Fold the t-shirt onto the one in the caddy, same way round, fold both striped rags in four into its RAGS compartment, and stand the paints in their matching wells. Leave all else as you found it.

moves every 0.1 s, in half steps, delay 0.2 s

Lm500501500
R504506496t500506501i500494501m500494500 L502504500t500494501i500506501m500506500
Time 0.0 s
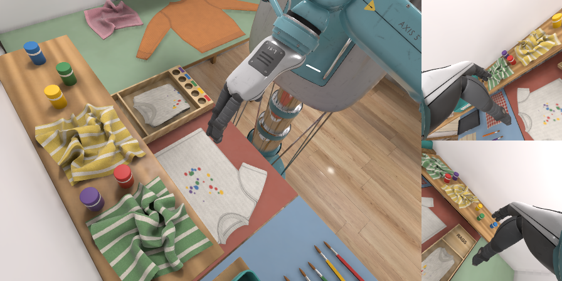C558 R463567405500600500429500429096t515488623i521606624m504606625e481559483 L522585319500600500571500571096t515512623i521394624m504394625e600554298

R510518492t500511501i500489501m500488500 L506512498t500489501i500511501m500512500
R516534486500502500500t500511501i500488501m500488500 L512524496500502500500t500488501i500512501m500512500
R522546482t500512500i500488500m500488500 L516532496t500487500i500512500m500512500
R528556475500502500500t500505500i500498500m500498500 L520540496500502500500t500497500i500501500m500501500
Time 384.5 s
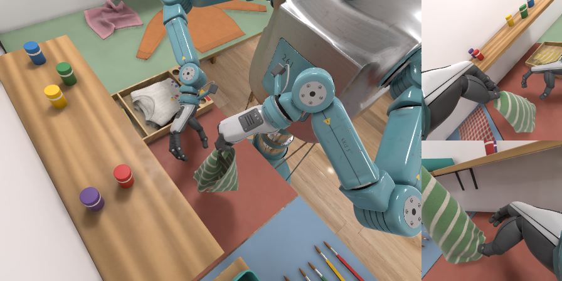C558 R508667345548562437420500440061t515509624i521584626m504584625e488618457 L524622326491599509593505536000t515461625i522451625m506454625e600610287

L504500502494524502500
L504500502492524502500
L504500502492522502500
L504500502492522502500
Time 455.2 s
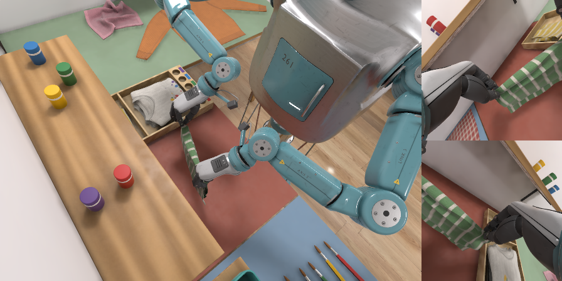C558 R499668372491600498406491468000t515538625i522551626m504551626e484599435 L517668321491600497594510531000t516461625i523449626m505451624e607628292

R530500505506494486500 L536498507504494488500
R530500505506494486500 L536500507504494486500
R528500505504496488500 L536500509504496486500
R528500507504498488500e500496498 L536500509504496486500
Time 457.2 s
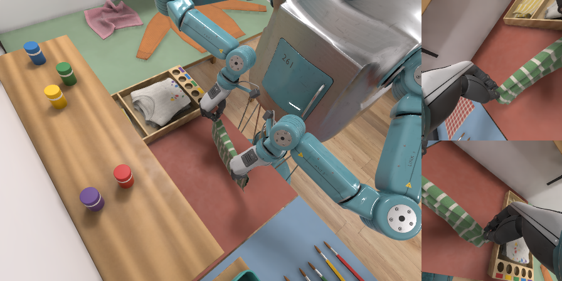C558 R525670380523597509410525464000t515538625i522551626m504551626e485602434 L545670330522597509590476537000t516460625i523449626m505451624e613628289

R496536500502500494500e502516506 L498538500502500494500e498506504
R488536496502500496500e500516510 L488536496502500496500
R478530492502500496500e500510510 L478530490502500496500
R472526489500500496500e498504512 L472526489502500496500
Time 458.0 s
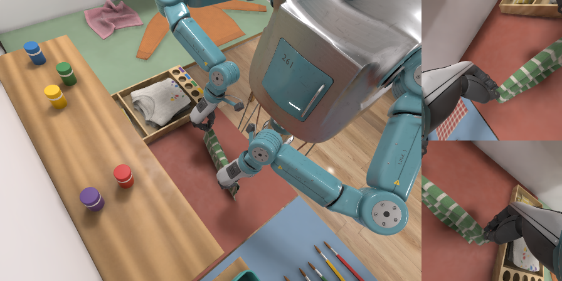C558 R518683377531594512413533465000t515538625i522551626m504551626e485606437 L538683328531594512587467536000t516460625i523449626m505451624e609630292

R468520487502500496500 L470520487
R470520487500500496500 L470520487502500498500
R472522489500500496500 L470522489502500496500
R472524489502500496500 L470524489
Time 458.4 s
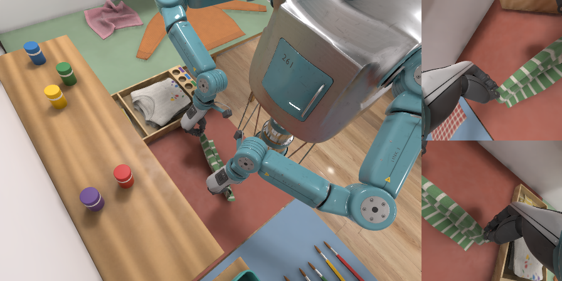C558 R512687375534593514414537465000t515538625i522551626m504551626e485608438 L532687325534593514586464535000t516460625i523449626m505451624e604631295

R472524489502500496500 L472524489500500496500
R472524489500500496500 L474524489502500496500
R472524489500500496500 L472526489
R472526489502500496500 L472526489502500498500
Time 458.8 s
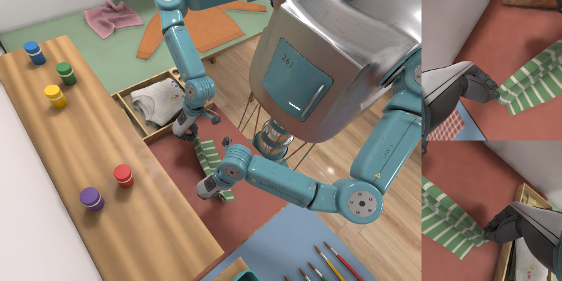C558 R506692372537592515415540466000t514539625i522551626m504551626e486609438 L526692323537592515585460535000t516460625i523449626m505451624e599632298

R472526489e504504486 L472524489500500496500
R472524489500500498500 L472524489
R472522489500500498500 L472524489500500498500
R472522489 L472522489
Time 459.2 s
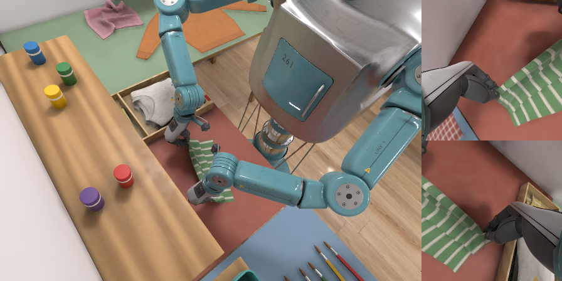C558 R500698370539591516416542466000t513539624i522550625m504552626e487611436 L520698320539591516584458534000t516460625i523449626m505451624e593632303

R470522489 L472520489
R474520489500500500500 L474520489500500500500
R476518490 L476518490
R480514492500500500500 L480514492500500500500
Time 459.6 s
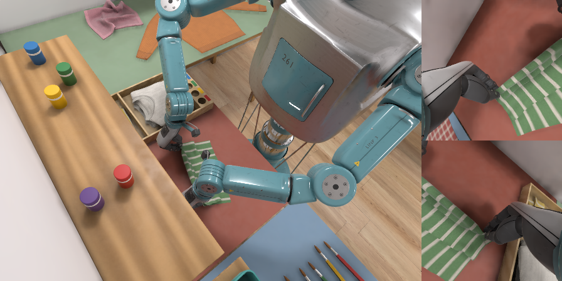C558 R494703367540590516416543466000t513539624i522550625m504552626e488614433 L514702318540590516583457534000t516460625i523449626m505451624e586632308

R486510494 L486510494
hold
L498502500
hold
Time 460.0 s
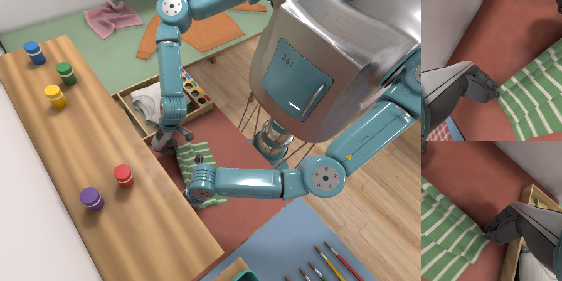C558 R490705366540590516417544466000t513539624i522550625m504552626e489616431 L510705316540590516583456534000t516460625i523449626m505451624e582631313

hold
R498500500t505529486i497483491m501490494 L498500498t503471487i496520491
R496498500t504519492i498492496m500497497 L498498498t502480491i497512494m499501498
R496498498t503497499i499510500m500511500 L496496498t500499497i499493500m499490500
R496498498t502481501i499519501m499520501 L496496498t500512500i499485500m499483501
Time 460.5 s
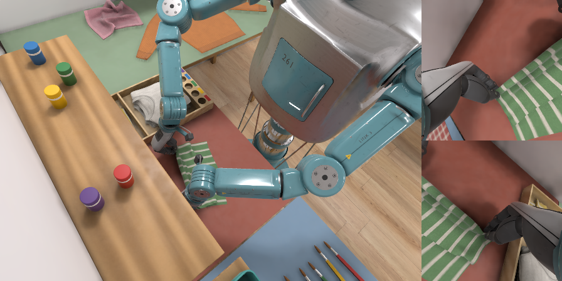C558 R490705366540590516417543466000t513540624i522550625m505552626e489616431 L510705316540590516583457534000t516460625i522449626m505451624e581631313

R496498498t502478501i500523500m500517500 L496498498t501515501i500485500m500483502
R496496498i500517500m500513500 L496498498t500515501i500488499
R496496498t500493499i500507499m500505499 L496496498502500498500t500506500i500495499m500496500
R496498500i500501500 L496496498i500499500
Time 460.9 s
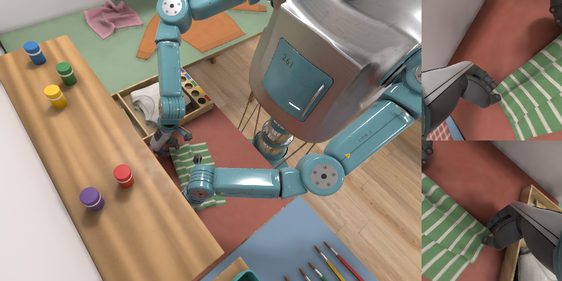C558 R489705365540590516417543466032t515523625i521570626m504570626e489615431 L509705316540590516583457534021t515470624i521435626m504434625e580631314

R496498500500500498500 L496498498500500500500
R496498498 L496498500m500501500
R496498498 L496498498
R496498498 L496498498
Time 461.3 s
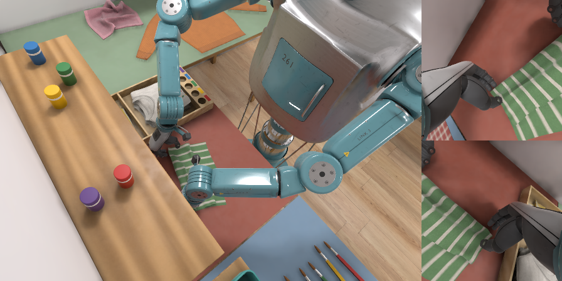C558 R488704365541590516417544466038t515520624i521573625m504573625e489615431 L508704315541590517583456534027t515474624i521432625m504432625e579630314

hold
R500498500
hold
R500500500
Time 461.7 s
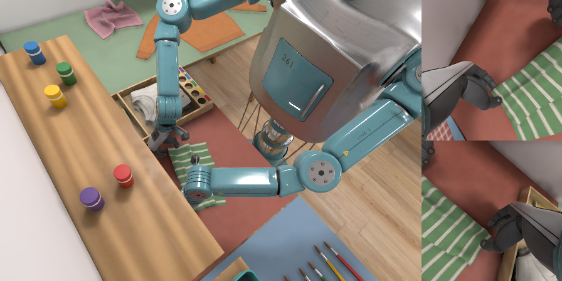C558 R488704365541590516417544466038t515520624i521573625m504573625e489615431 L508704315541590517583456534026t515474624i521432625m504433625e578630315

R500500500 L500498500
R502492500500500504500 L502490500500502502500
R502482500498502506500 L502482500498502506500
R504474502496504510500 L504474500496504510500
R508470502496504512500 L506470502494504512500
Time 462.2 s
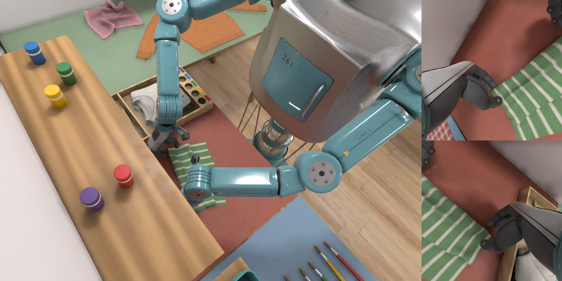C558 R488703365540590516416543466038t515520624i521573625m504573625e489615431 L508703315540590517584456533026t515474624i521432625m504433625e579630314

R512474504496504514500e492480506 L508474506494506514500e533498463
R518482508496506516500e494484504 L514482506494508514500
R528488511494506516500 L522488508496508516500
R536494515494506514500 L532494511496510516500
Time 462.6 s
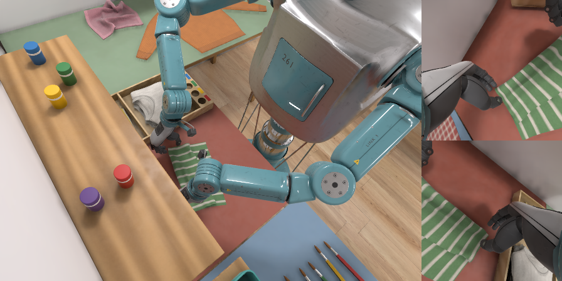C558 R489697365533594512412535467038t515520624i521573625m504573625e487611433 L509697316533594512588465532026t515474624i521432625m504433625e585630307

R542496517496506514500 L540496515496510514500
R544496519496504516500 L542496515496510514500
R544498519496504516500 L540498513496510514500
R542500517496506514500 L540500513496508514500
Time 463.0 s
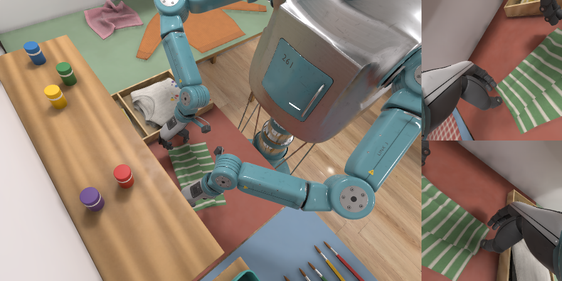C558 R496696368522597507407523471038t515520624i521573625m504573625e487611435 L515695318522597506594477527026t515474624i521432625m504433625e596632300

R540502515496506512500e508512486 L536502515498508512500
R538506515496506510500 L534506513498508512500
R538510513498506510500 L532510513498508512500
R538514513498504510500 L532514513498508510500
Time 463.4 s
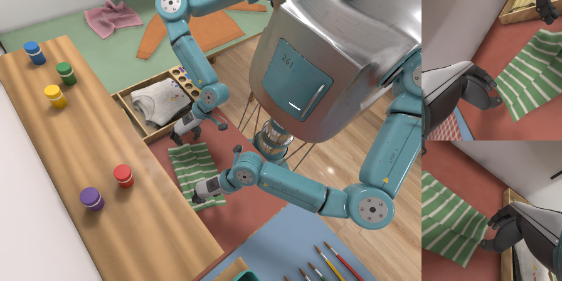C558 R505695372511599504404512474038t515520624i521573625m504573625e488614433 L523695321512599503597488521026t515474624i521432625m504433625e608634296

R534516511498504510500 L530516511498508508500
R528516511498504508500 L526516509498508508500
R522514510498504506500 L520514508500506506500
R516510506500502504500 L514510506500504504500
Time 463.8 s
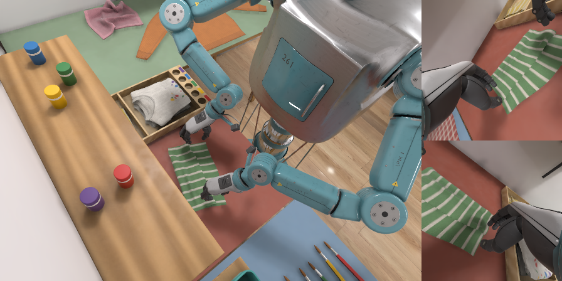C558 R512698374504600501403504477038t515520624i521573625m504573625e491620430 L529698323504600500599496515026t515474624i521432625m504433625e616637295

R508506502500502504500
R502502502 L502502500
R500500502500500500500
R500500500
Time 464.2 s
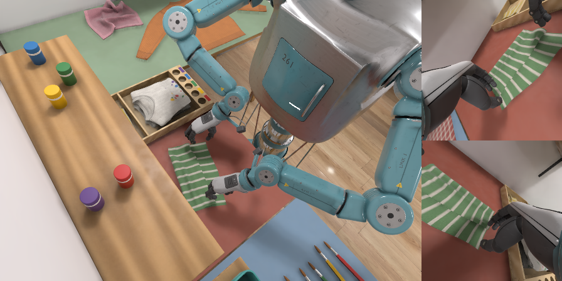C558 R515700376500600500402500479038t515520624i521573625m504573625e493623428 L532700324501600500599499512026t515474624i521432625m504433625e620638295

hold
R500504500t500504500i500497500m500499500 L500504500500500502500
R500508500t500501500i500499500e500498494 L500508500
R500514498 L498514500
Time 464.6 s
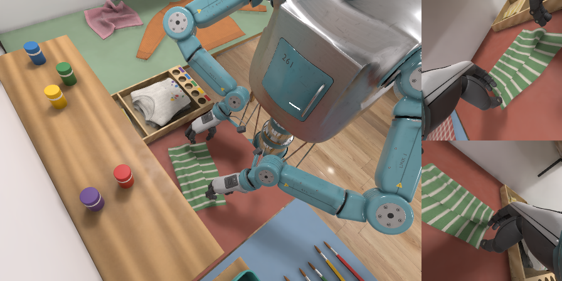C558 R516700376500600500402500479038t515520624i521573625m504573625e493623428 L532700324501600500599499512026t515474624i521432625m504433625e620638295

R498516496i500501500 L496518500
R500520498i500501500 L498520500
R500520498 L498520500
R500520498 L498520500
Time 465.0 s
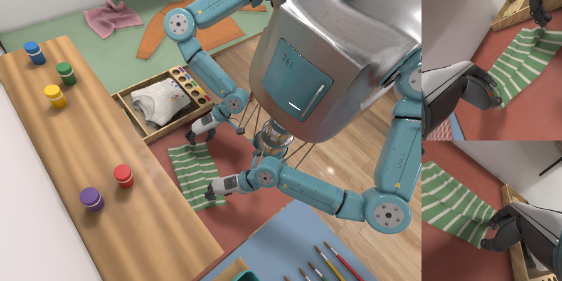C558 R515703375500600500402500479036t515521624i521572625m504573625e494624427 L532703324500600500599500512026t515474624i521432625m504433625e620639296

R498518498 L498520500e496502504
R498514498 L498516500
R500510500 L496508500
R500506500 L500506500
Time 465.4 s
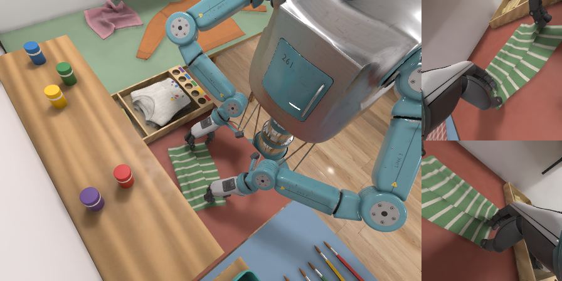C558 R515707375500600500402500479037t515521624i521573625m504573625e495626427 L532707324500600500599500512026t515474624i521432625m504433625e620640297

hold
hold
hold
hold
